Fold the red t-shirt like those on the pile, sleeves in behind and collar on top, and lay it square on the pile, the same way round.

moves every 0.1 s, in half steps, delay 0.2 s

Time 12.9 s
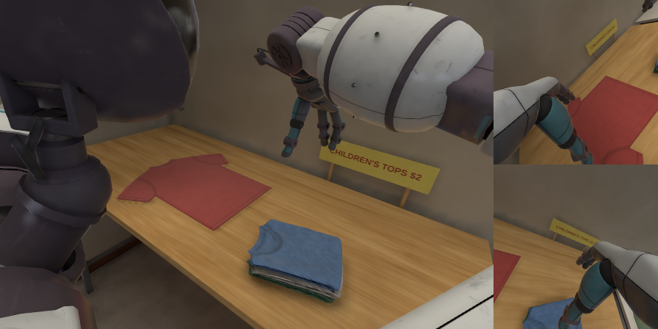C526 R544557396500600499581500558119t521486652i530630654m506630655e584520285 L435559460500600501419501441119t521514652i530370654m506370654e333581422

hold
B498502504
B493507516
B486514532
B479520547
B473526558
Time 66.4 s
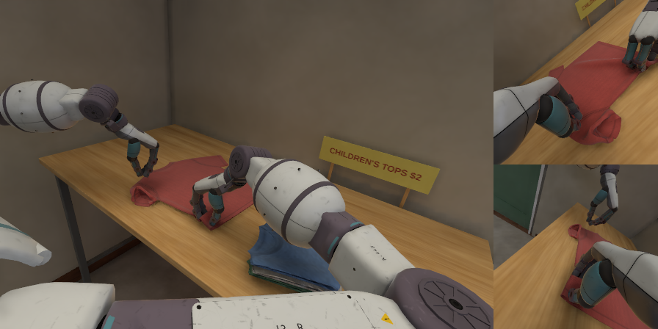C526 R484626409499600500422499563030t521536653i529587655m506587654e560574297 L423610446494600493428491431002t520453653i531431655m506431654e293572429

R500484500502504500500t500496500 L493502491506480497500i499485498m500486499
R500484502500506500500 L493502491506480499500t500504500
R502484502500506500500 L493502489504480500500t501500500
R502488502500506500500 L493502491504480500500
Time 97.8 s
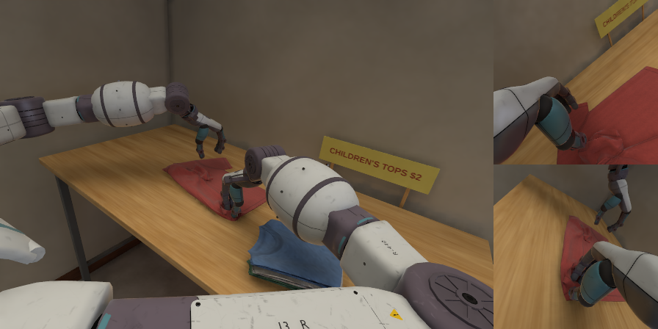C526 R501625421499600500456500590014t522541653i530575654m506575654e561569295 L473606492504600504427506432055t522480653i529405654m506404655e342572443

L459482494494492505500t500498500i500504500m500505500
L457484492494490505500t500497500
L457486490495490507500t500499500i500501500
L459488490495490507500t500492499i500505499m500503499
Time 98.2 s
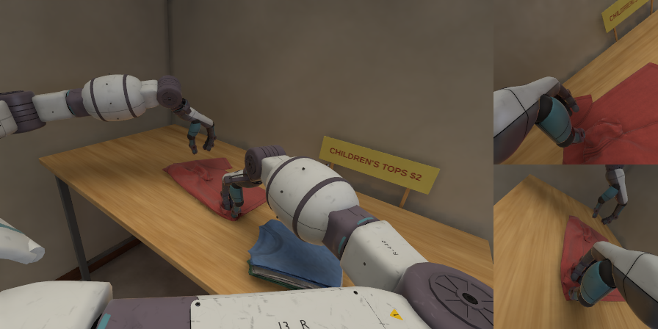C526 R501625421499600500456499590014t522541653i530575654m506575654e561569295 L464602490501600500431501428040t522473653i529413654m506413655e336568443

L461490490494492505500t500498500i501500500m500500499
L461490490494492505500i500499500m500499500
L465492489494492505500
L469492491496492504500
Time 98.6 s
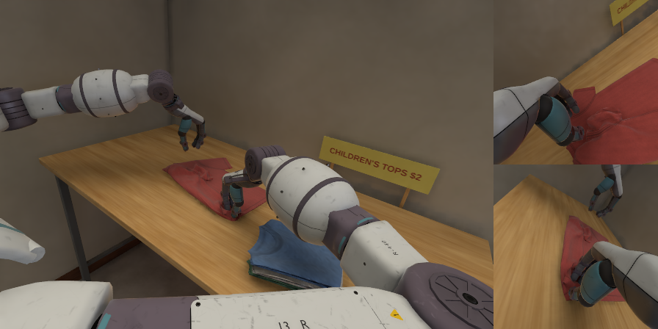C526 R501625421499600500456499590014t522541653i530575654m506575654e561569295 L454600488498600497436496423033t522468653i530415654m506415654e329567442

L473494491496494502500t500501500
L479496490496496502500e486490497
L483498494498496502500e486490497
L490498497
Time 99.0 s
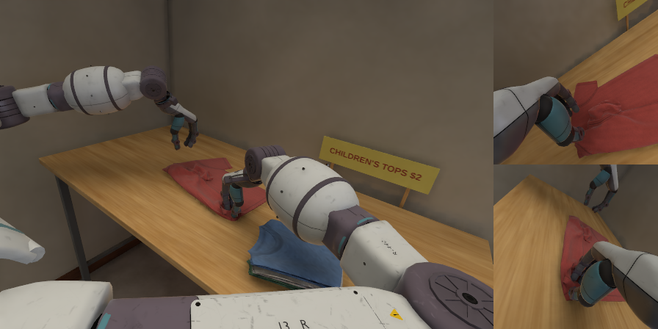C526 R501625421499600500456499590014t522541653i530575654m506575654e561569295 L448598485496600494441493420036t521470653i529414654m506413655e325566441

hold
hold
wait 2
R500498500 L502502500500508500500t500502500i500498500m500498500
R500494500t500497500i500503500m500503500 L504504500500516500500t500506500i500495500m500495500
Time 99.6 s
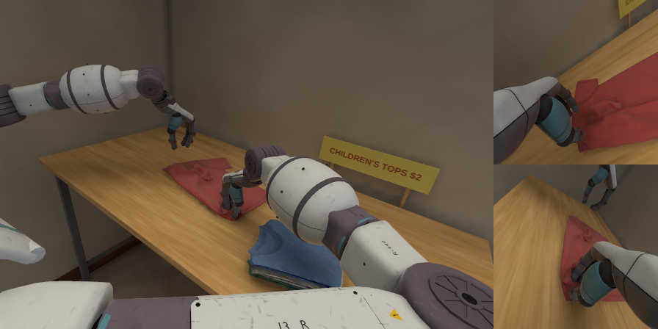C526 R501625421500600500456500590014t522541653i530575654m506575654e561569295 L446598485495600493442492419036t521470653i529414654m506413655e323564441

R500490502t500492500i500507500m500508500 L504508500502522498500t500509500i500492500m500492500
R500486502t500490500i500510500m500510500 L504508498502524498500i500493500m500493500
R500484502m500508500 L502508498502526498500
R500482502 L502506498502528496500
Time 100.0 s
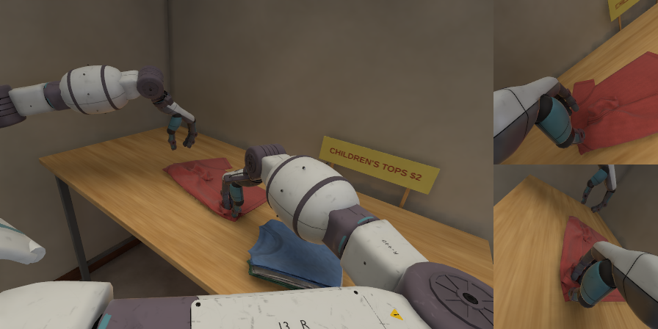C526 R501624421500600500456500590020t521538653i530578654m506578654e561569295 L446599485495600494434492425046t521475653i529409654m505409655e322565441

R498482502 L502508498502532496500
R498482502 L504510498502534496500e492510497
R498482504498498498500 L504510498502534496500e492508497
R499480506 L504510496500536496500e496510498
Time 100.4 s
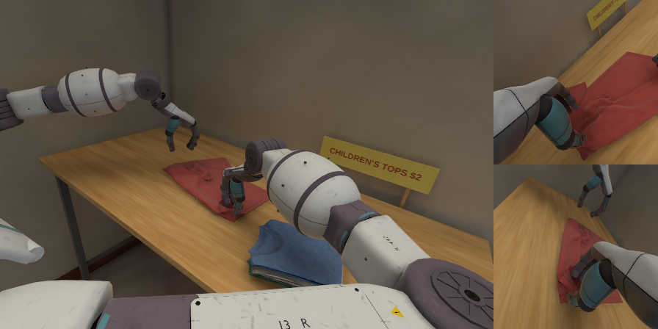C526 R501621421500600500456500590035t521530653i530586654m506586654e561568295 L447600484496600497419495441054t521479653i530405654m505404655e320568440

R499482506500500500500 L504512496500538496500
R499482506 L506512497500536496500
R499484508 L506510497500536496500
R497486510 L506512497500534496500
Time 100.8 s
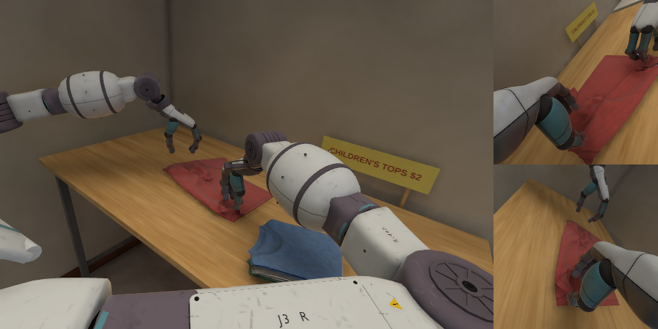C526 R501617422500600500455501589036t521530653i530586654m506586654e561566297 L448603483497600499406497466054t521479653i530405654m505404655e319570440

R497492512 L504514496500532496500
R495494515 L506514495500530498500
R494496521500498500500e494492523 L506512497500530500500
R495498531 L508512495498530500500
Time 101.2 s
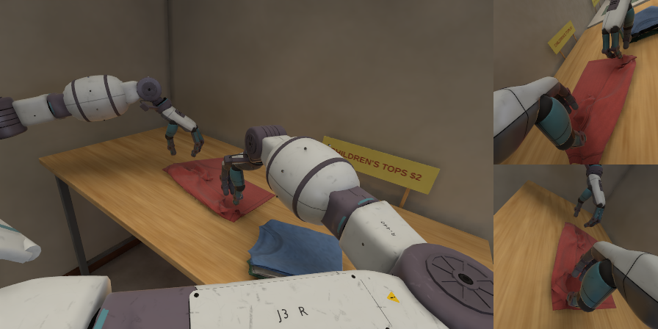C526 R501614424500600500455500589036t521530653i530586654m506586654e561566299 L449605482500600500400500491054t521479653i530404654m505404655e322574440

R494498541500498500500 L506512497498530500500
R491500549500496500500 L506514495500530500500
R488498559500496498500 L506512495500530500500e527504505
R488498565500494498500 L506512495500530500500e527502505
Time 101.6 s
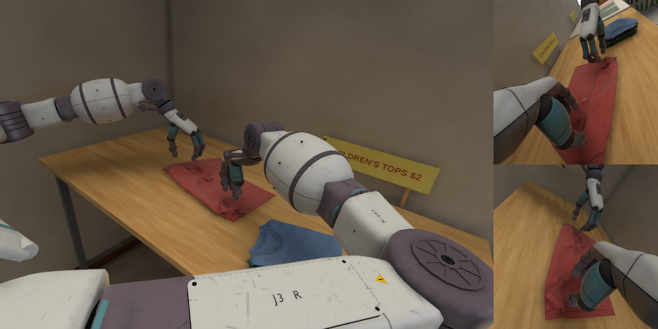C526 R499613430500600500454500589036t521530653i530586654m506586654e559565306 L450608482500600500401500514054t521479653i530404654m505404655e327577441

R487498570500494500500 L508512497500528500500e531504505
R485498576502494500500 L506512497498526500500e530506503
R484498580502494500500 L506510495498526500500e530506503
R484500580502494500500 L506512495500524500500e528504503
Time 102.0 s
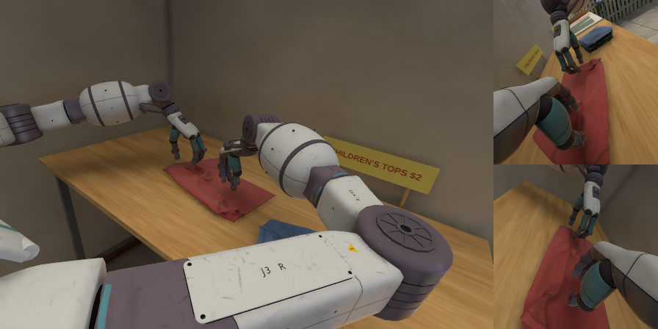C526 R497613444500600499450501587036t521530653i530586654m506586654e554566319 L452610481501600500406501535054t521479653i530404654m505404655e332578441

R484500578502494500500 L506512497500522500500
R484500578502494498500e457498571 L506510497500520500500
R483500574502494498500e455494571 L504512498500516500500
R481498570502494500500 L504512496500514500500
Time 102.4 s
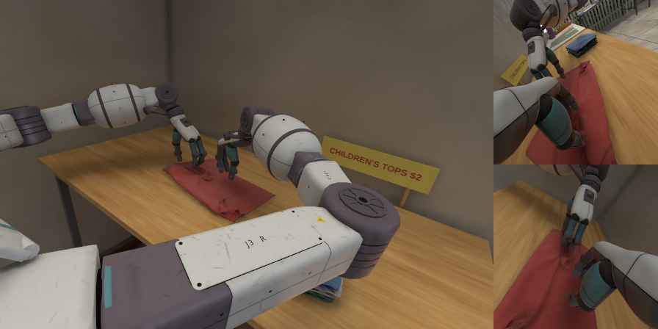C526 R494612461500600499446501584036t521530653i530586654m506586654e546566335 L453613480501600499415501552054t521479653i530404654m505404655e339579442

R482500564502494500500 L502510498500512500500
R484500560502494500500 L502510500500510500500
R485500552502496498500 L502510500500506500500
R484502544502496498500 L500510498500504502500
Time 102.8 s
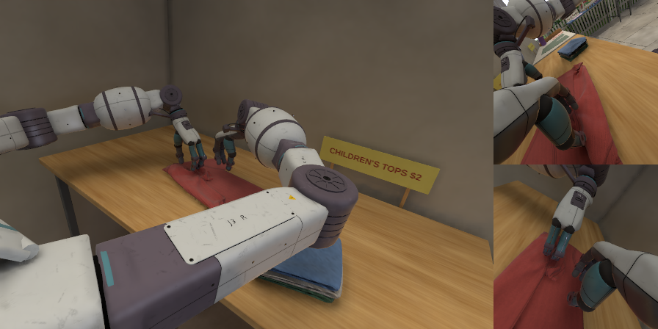C526 R490612477500600499442501581036t521530653i530586654m506586654e537566350 L454615479501600499421501561054t521479653i530404654m505404655e342581442

R486506538 L500510498500504502500
R485510536502496500500 L500510500
R487514533 L500510500500502500500
R487518529500498500500 L500508500
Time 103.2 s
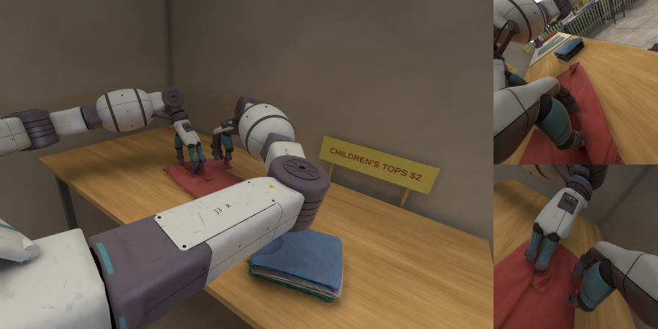C526 R487613487500600499439501580036t521530653i530586654m506586654e528567359 L454617479500600499423501564054t521479653i530404654m505404655e344581442

R487518527500498500500e470502525 L500508500500502500500
R488518525502496500500e472502525 L500508500
R490518523 L500508500
R490522521 L500508500
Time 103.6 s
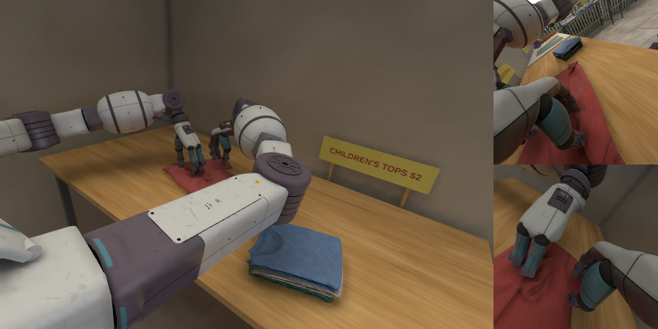C526 R484616493500600499437501578036t521530653i530586654m506586654e521569365 L454619479500600499424501565054t521479653i530404654m505404655e344582442

R490520519502498500500 L500506500500502500500
R490518517 L500506500
R491516515500498500500 L500506500
R493516513 L500506500
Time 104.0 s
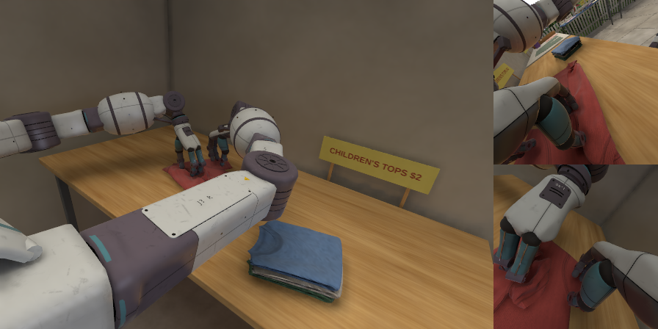C526 R482620498500600500436500577036t521530653i530586654m506586654e516571370 L454621479500600499425501566054t521479653i530404654m505404655e345583442

R493514511 L500504500
R495510509 L500504500
R496504504502498500500
R498502502
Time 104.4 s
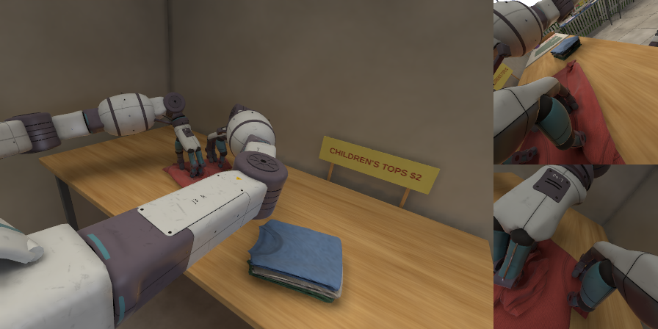C526 R481624501499600500435500576036t521530653i530586654m506586654e512572372 L454622479500600499425501566054t521479653i530404654m505404655e345584442

hold
Lt500501500
hold
R500504500
R500506500
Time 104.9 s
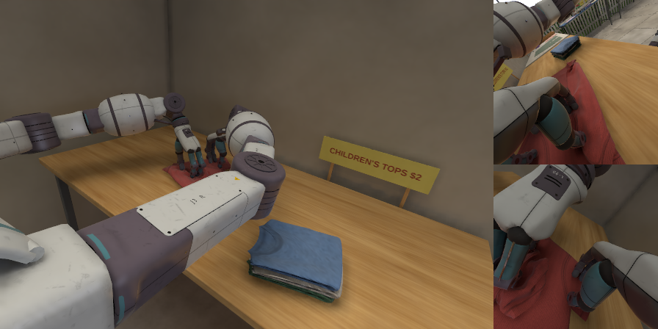C526 R480625502499600501435499576036t521530653i530586654m506586654e511573373 L454622479500600499425501566055t521480653i530404654m505404655e345584442

R500508500
R500508500
R500508500
R500510500t500500501
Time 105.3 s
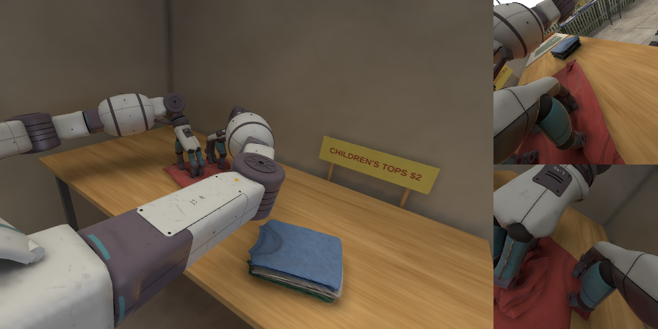C526 R480626502499600501435499576036t521530653i530586654m506586654e511573373 L454622479500600499425501566055t521480653i530404654m505404655e345584442

hold
Rt500499501
hold
hold
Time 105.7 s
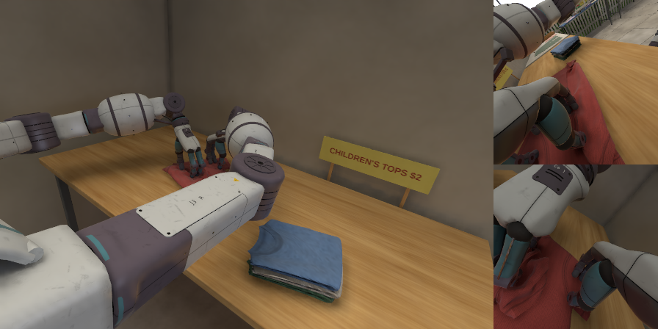C526 R480626502500600501435499576035t521530653i530586654m506586654e510574373 L454622479500600499425501566055t521480653i530404654m505404655e345584442

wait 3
Rt501499500
L500504502
hold
Rt501498500 L500504500
L502504500
hold
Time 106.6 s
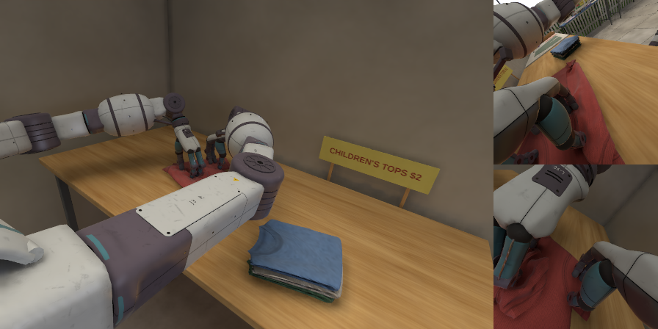C526 R480626502500600500435500576036t521530653i530586654m506586654e510574373 L454622479500600499425501566055t521480653i530404654m505404655e345584442

L500504502
Rt501499501i500501501 L500506502
hold
hold
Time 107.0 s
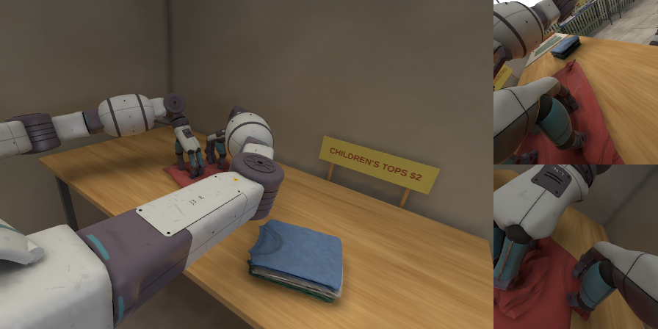C526 R480626502500600501435499576036t521530653i530586654m506586654e510574373 L454623479500600499425501566055t521480653i530404654m505405655e345584442

Rt501498501i499501500
Lt500499500
hold
Lm501499500
hold
Ri501500500 L500504500
L498504498
Rt501498500 L496504496500498498500
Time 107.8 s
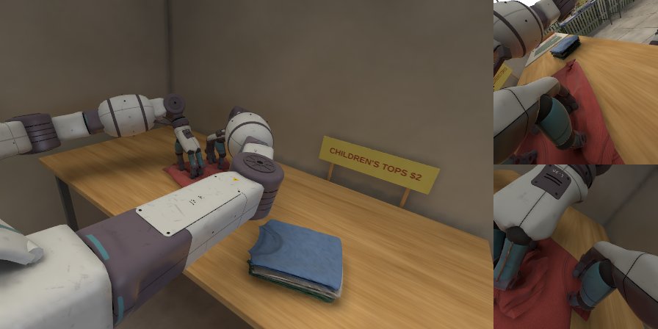C526 R480626502500600501435500576036t521530654i529586655m506586654e510574373 L454623479500600499425500566055t521480653i530404654m506404655e345584442

L493504495500496498500t501500500
L493502495498496500500
Rt501497500i500500499 L493502493498496500500m499500499
L491502491500494500500
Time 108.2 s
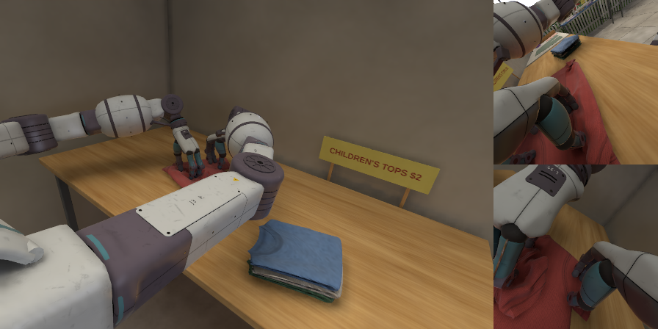C526 R480626502500600501435500576036t521530653i530586655m506586654e510574373 L453623478501600500424501565055t521480653i530404654m506404655e342585441

L489502491500494500500m499500500
L489502491498494500500
Rt501501500 L489504489498494500500
Rt501506499i500498500m500498499 L489504489500494500500
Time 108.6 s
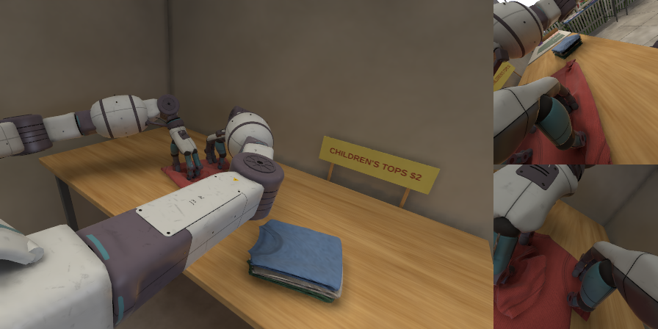C526 R480626502500600501435499576036t521529653i530586654m506586654e510574373 L451623476500600499421501562055t522480653i529404654m505404654e338585441

Rt501508499i500496500 L489504489500494500500m501500500
L489504489500494500500
Rm500498500 L489502491500494500500
R500510500t500501500 L489502491498494500500
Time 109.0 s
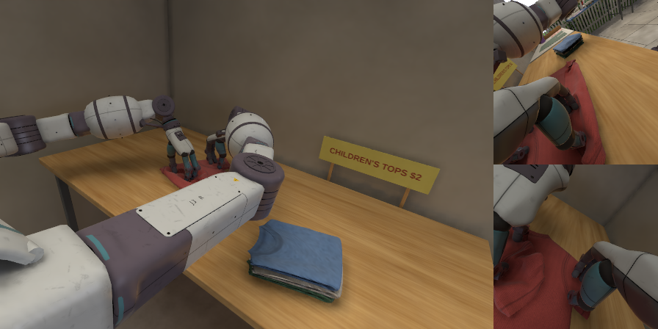C526 R480626502500600501435500576030t522534652i530584654m506584653e510574373 L448624473500600499418501558055t521480653i529404654m506404654e334586440

Rt500499500i500501500 L491504491498494500500i501500501m500501501
Rt500499501m500500501 L491504493
Rt500498501 L491504493500496500500
L493504495t501501501
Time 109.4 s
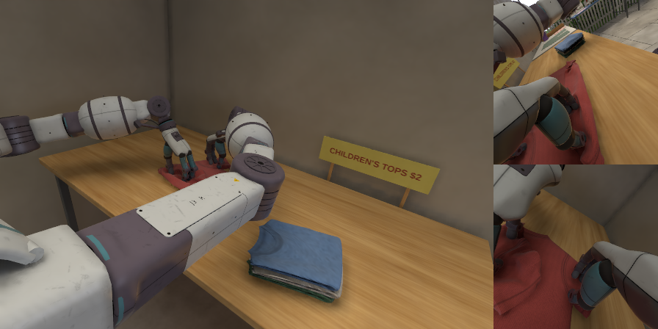C526 R480626502500600501435499576027t522536652i530583654m506583654e511574373 L446624471500600499416501554055t521480653i530404655m506404655e329587439

L495504494498498500500i500500499
R502512502 L496504496498498500500m500500499
Rt500498501 Li499500499
Ri500501501 Lt501500500
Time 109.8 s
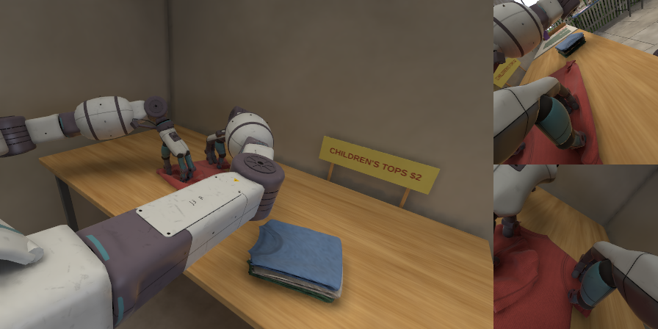C526 R480626502500600501435499576027t522536652i530583654m506583654e510574373 L445624470500600499415501553055t521480654i530405655m506405655e327587439

hold
R502512500m500499500
hold
Ri500499500
Rm500499500 L498504500500498500500t502501499
L496504496
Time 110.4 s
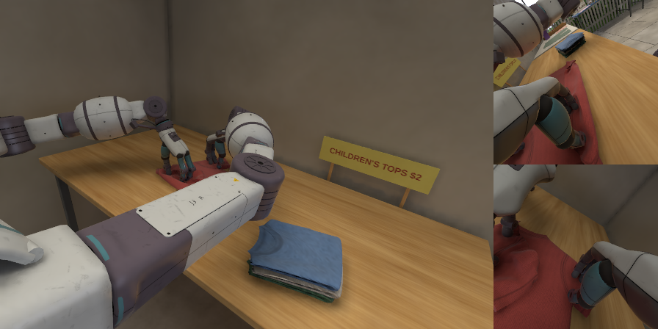C526 R480626502500600501435499576027t522536653i530584655m506583654e510574373 L444624470500600499415501552055t521480654i529405654m506405654e326587439

L493502495500496500500m499499501
R502510500 L493502495i501500501
Rt500499500 L493502495498496498500
L491504493498494498500
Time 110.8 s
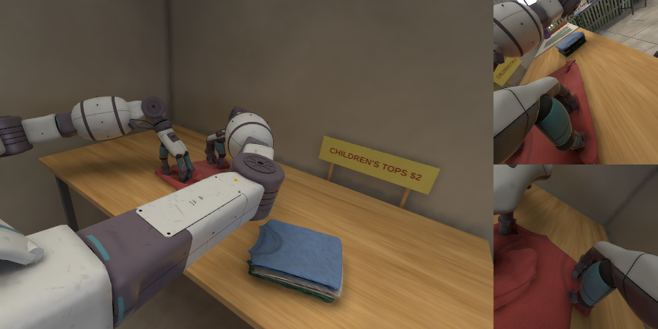C526 R480626502500600501435499576027t522536653i530583655m506582654e510574373 L443624469500600500414500550055t522480653i529404654m505404655e324587438

R502512500 L489502491500494500500m501500500
L489502491500494500500t501500501
R502510502 L489504491500494500500
L489502493498494500500m500501500
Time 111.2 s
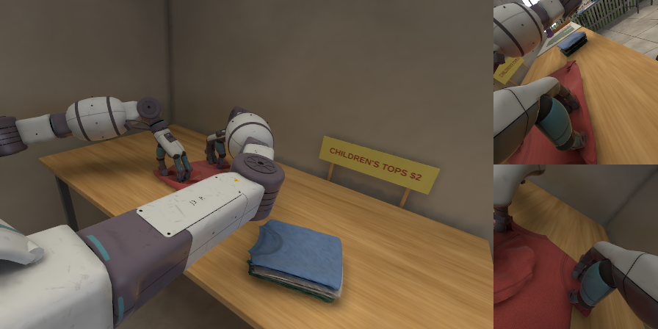C526 R480626502500600501435499576026t522536653i530583655m506582654e511574373 L441624467501600500412501547056t522480653i530404655m505404655e321587437

L489502491498494500500
R502512500 L489504491500494500500i499500499
L489504493500494500500m500500499
L491504495498494500500
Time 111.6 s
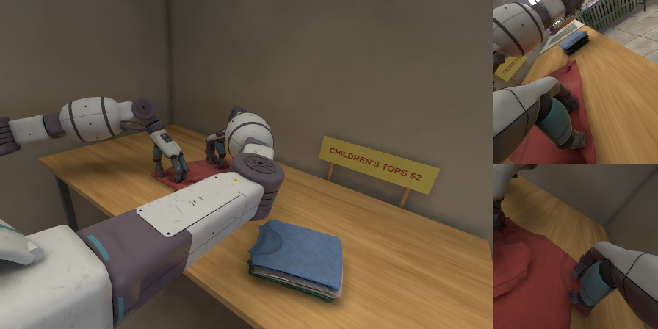C526 R480626502499600501435499576026t522536653i530583655m506582654e510574373 L439624465501600499410501543055t522480653i530404655m506404655e317587436

L491502495498496500500
L493502495500496500500i501500501
L496504496
L498504498500498500500
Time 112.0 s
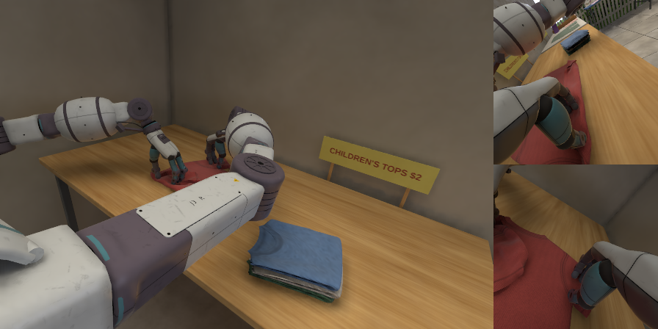C526 R480626502500600501435499576026t522536653i530583655m506582654e510574373 L437624463501600499408501540055t522480654i529404654m506404654e313587435

Lt500501500m500500501
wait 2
R502510500 L500502502t499500499i500501499m500501500
R502506500 L500498502t499496500i500505500m500504500
R502502502t500498501 L500494502t499495500i500505500m500506500
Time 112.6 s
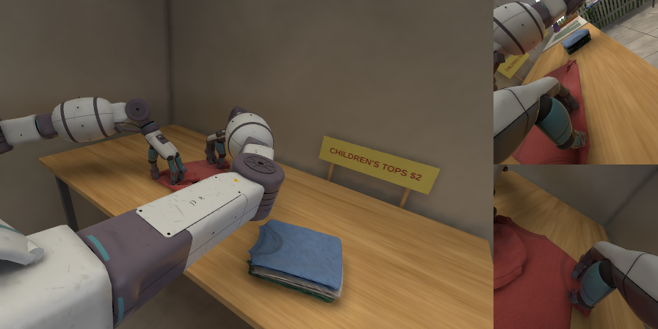C526 R480626502500600501435499576026t522536653i530583655m506582654e510574373 L437624463501600499408501538056t522480654i530404655m506404655e312587435

R502498500t500497501m500501500 L500490502500498500500i500505500
R502492500500502500500 L500488502t500496500i500506500m500506500
R502488500 L500486500500498500500t500496500
R500486500m500501500 L500486500500496500500t500496500
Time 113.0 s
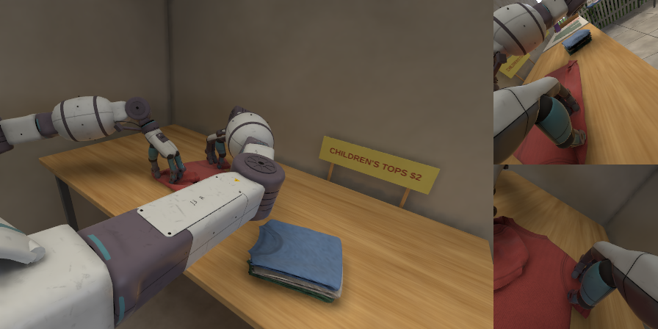C526 R480625502500600500435499576028t522534653i530583655m506582654e511574373 L437622463501600499407501537045t521476653i530410655m506410655e312587435

R500484498498502498500 L498484502t500496499i500503499m500502499
R502482498 L498484504500496500500t501487497i500509498m500505498
R502482500500502500500 L500484504500496502500t500501500i499500500m500501500
R502486498500504500500 L500484504500494502500t500502501i500497501m500499501
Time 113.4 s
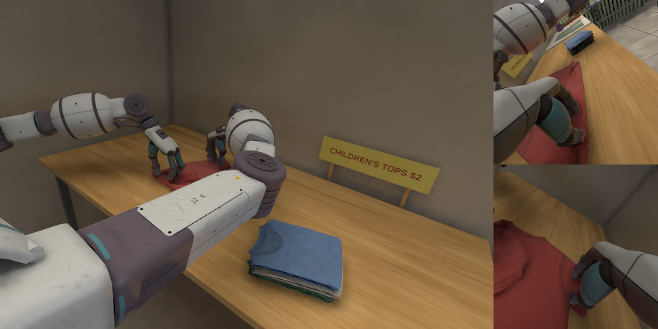C526 R481622501500600500436500577030t522533654i530583655m506583654e511572373 L437619463501600499407501536035t521470653i530415654m506414654e311586435

R504486498500504500500 L500484504500494500500
R506484497500504500500 L500482504500494500500
R504484498500504500500 L501484506500494500500m500499500
R504486496500506500500 L501484506500492500500
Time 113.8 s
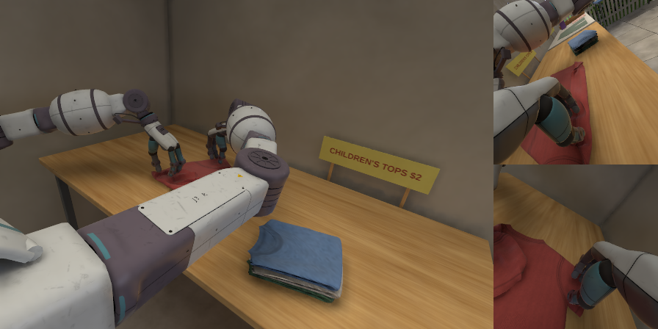C526 R481619501500600500438500578030t522533654i530583655m506583654e512570372 L437616464500600499405500532035t521470653i530414655m506414655e311584435

R506490495500506500500 L501488506500492500500
R508490495500508500500 L501488508500490500500
R509492491500510500500e521486486 L503490510500490500500
R515492486500512500500 L505488512500488500500
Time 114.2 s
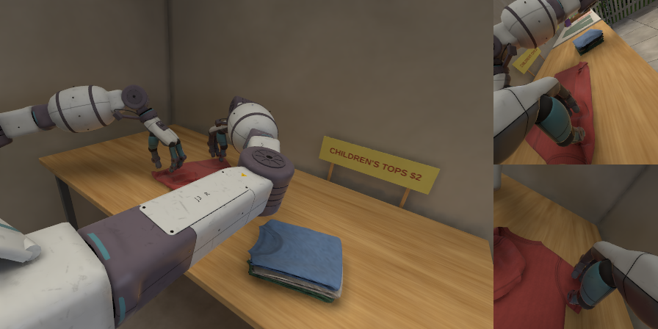C526 R482616500500600500441500581030t522533654i530583655m506583654e514569371 L437612465500600499403500526036t521470653i530414655m506414655e311583435

R521490484500516500500 L507488513500486500500e498486502
R522492482500520502500 L508490517502484500500
R528492477500524502500 L508490519502482500500
R529492473500526500500 L508490521500480500500
